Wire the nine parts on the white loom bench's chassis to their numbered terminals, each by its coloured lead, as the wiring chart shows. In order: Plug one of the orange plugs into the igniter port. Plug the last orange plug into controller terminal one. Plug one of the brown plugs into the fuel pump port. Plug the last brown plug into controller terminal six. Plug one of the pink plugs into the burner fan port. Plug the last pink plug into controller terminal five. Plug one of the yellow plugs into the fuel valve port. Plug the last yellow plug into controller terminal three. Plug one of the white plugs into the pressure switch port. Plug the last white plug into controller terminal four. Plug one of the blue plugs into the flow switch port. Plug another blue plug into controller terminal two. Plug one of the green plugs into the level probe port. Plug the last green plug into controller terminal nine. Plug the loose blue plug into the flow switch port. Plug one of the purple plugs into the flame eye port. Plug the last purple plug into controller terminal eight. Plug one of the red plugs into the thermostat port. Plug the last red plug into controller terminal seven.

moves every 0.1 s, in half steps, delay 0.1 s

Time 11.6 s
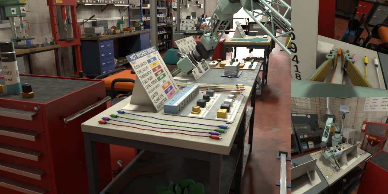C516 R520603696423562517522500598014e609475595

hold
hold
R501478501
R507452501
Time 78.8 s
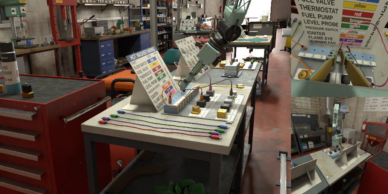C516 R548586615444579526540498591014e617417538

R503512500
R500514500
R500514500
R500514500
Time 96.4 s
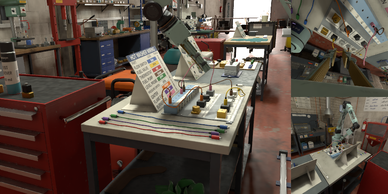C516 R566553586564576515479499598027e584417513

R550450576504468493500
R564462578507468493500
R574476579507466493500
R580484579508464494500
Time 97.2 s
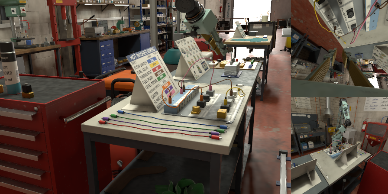C516 R596544618555569546437498578027e606407510

R584516574507464495500
R581522571507464495500
R572536569507464495500
R569544563507466495500
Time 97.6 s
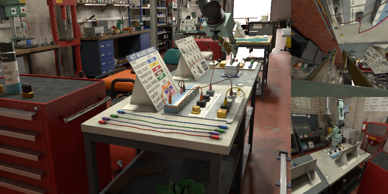C516 R611547632546567559422498562027e614406512

R558552556506468497500
R549556547506472497500
R541560541506474497500
R534568537504474496500
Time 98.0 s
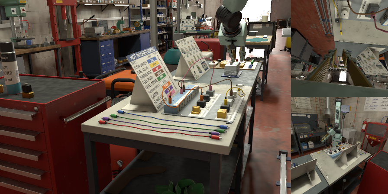C516 R623560645533563570410499543027e621409523

R525572529503478497500
R517572523503482500500
R512568516503488500500
R509566514500492500500
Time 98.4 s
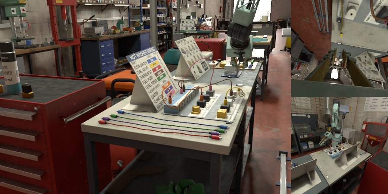C516 R627573650525562574405500532027e623414534

R503564511
R506562511500498500500
R503558508
R505552507
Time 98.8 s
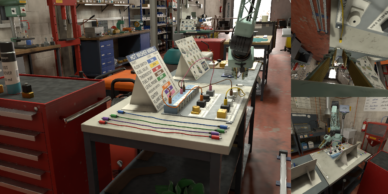C516 R629587653523562575404501529027e620424550

R503542506
R503530506
R500518503
R499508501
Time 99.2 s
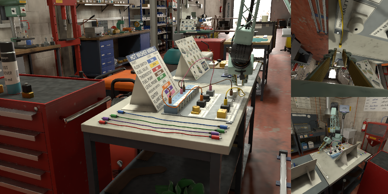C516 R629594654523562575404500529027e619428556

R500504500
hold
hold
hold
R502508507
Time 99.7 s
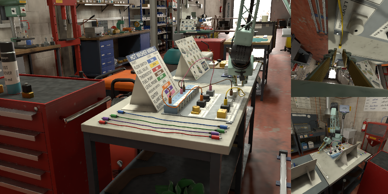C516 R629594654523562575404500529027e619429557

R505518513500498500500
R506530517500496500500
R506532517500494500500
R505530515
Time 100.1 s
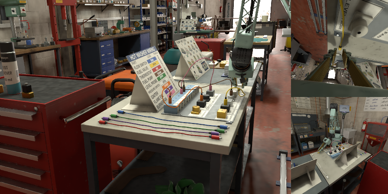C516 R630599656522562575404501528027e620432561

R503524511
R500514506
R500506503
hold
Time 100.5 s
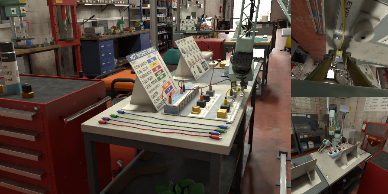C516 R630603658521562576404500526026e620436566

hold
R501504501500500500474
hold
hold
hold
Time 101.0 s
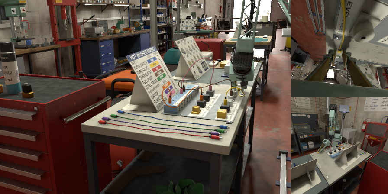C516 R630603658521561576403500526018e620436566

hold
hold
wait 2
R517486494
R533466484
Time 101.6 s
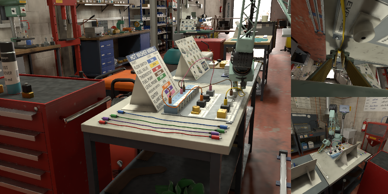C516 R631603658521562576403500526014e621436565

R546446477501504501500
R548434474503508500500
R547426472504514498500
R540420471503518497500
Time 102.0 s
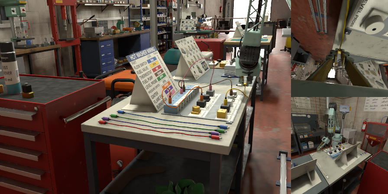C516 R639593654522561576404499528014e627428558

R528414472503526497500
R520410472504532498500
R507410471501536501500
R500414473500536506500
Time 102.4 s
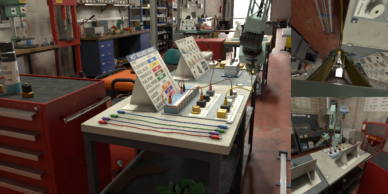C516 R646573647535559573411498545014e628414536

R487416472499536513500
R479418473499534518500
R466424472497530524500
R456432471496526529500
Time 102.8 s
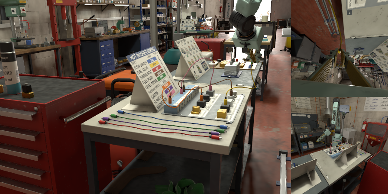C516 R644557642545562564423490563014e627408523

R445444468494524530500
R438456467494520533500
R432468468492518536500
R433474466490514537500
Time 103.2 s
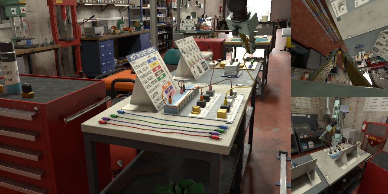C516 R632544635540574554441476577014e630402506

R429480468487512537500
R428486469489512539500
R427492471488510540500
R429492471488508540500
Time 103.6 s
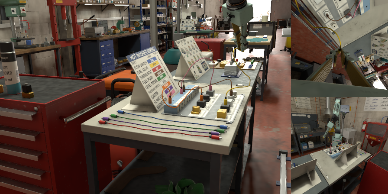C516 R618540628525586545456468584014e632399499

R429496471488508540500
R428498469488508540500
R427500471488508540500
R427500471489508542500
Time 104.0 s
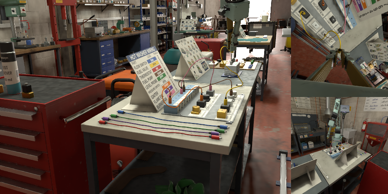C516 R604539622504592538471465589014e635398495

R425502472489510542500
R425504469489510542500
R422506469489508542500
R422506469489508542500
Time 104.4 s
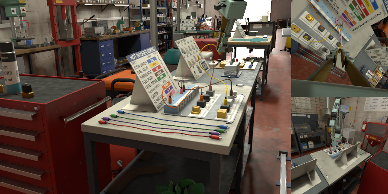C516 R591540616485593533486465593014e636398494

R421508468489510539500
R419510470489512539500
R419514470489512539500
R421518468490514537500
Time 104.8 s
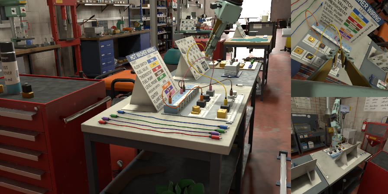C516 R574542610465589529503470595014e636398494

R421522468490514534500
R422526469490514532500
R427532471490514529500
R429542471488516525500
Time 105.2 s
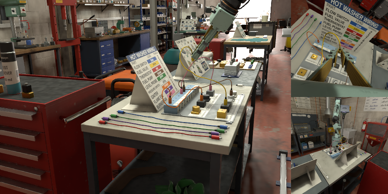C516 R557547603447580528521480596014e632399499

R432550473490518520500
R440558477489516515500
R454562479489512509500
R465566485487510505500
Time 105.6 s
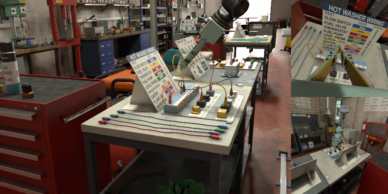C516 R544558598442576530535490593014e624402507

R475566488489508503500
R487560493492506500500
R494556497491504498500
R499556499491502498500
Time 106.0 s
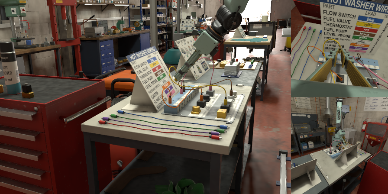C516 R539571596442577528540497592014e617407517

R500556500494500497500
R501546499
R501536499
R501524499
